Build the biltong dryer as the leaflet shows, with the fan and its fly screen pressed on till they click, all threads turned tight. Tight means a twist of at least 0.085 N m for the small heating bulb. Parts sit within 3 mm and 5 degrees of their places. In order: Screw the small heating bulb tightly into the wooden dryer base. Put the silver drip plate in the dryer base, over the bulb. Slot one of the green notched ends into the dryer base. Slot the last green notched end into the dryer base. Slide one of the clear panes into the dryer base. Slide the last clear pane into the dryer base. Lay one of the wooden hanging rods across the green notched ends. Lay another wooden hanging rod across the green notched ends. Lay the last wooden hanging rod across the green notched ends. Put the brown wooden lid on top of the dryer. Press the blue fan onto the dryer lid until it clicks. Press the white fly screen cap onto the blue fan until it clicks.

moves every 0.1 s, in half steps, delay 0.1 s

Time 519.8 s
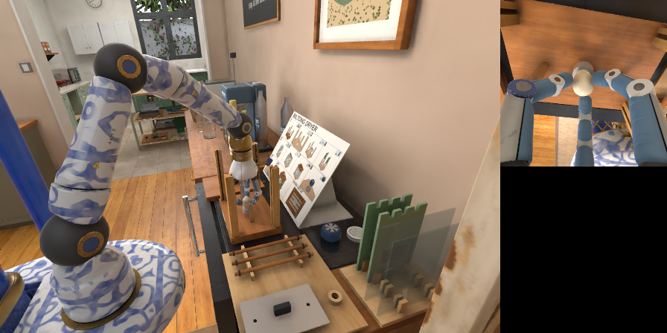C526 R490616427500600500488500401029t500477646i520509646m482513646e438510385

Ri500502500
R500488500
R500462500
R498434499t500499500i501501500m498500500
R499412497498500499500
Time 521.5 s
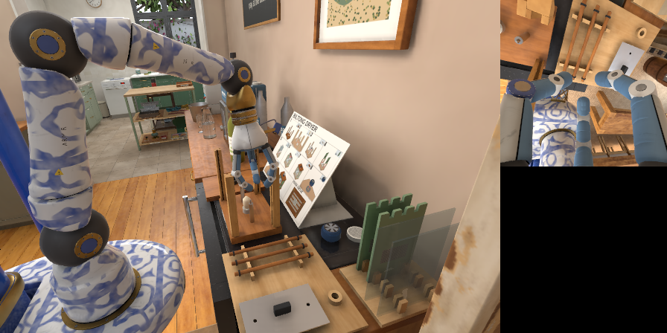C526 R501580386514597482509481402033t500476646i521512647m478512646e425498359

R515556404502490489500
R513556403503490490500
R513552403503490490500
R515550400504490489500
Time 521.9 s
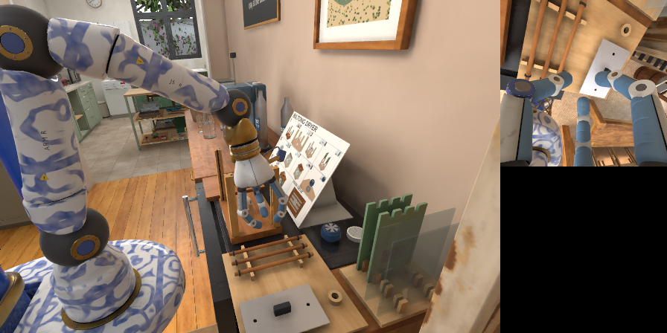C526 R505592365522596485515482403033t500476646i521512647m478512646e422497352

R515546404506490490500
R513544408508490491500
R512540421508490491500
R509534441505492491500
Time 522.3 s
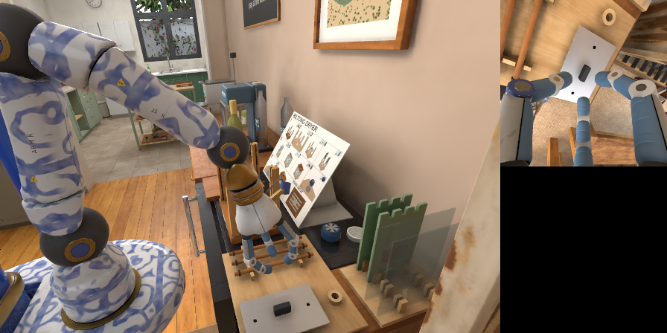C526 R508602345530595492521486403033t500476646i521512647m478512646e423497349

R506522462
hold
hold
R500502500
